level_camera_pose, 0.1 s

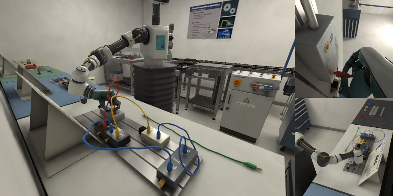R -157 318 603, 59 56 -59, 74 -8 66, 1, tips 14 36 107, 18 58 109, 6 46 63, -10 43 56, -22 42 51. Base. Camera 385, 0 38 92, 100 0 0
R461579401559556441574492566001t500500500i500500500m500500500r500500500l500500500 B500500500

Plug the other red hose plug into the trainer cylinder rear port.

R460580401558556442574492567000t507527480i507473478
